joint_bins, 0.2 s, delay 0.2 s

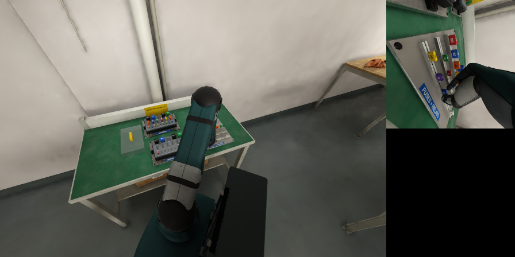R joints 87 49 117 -38 -52, 77 -564 833, -45 -42 -79, 68 -73 0, 6, tips 15 32 124, 15 62 126, 6 44 74. Torso joints 666. Base. Head -68 46. Camera -30 98 1618, 26 -64 -72, -93 -38 0

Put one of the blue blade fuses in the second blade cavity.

128 129 128 128 128 0 129 131 128 129 123 128 128 128 128 128 128 128 128 128 128
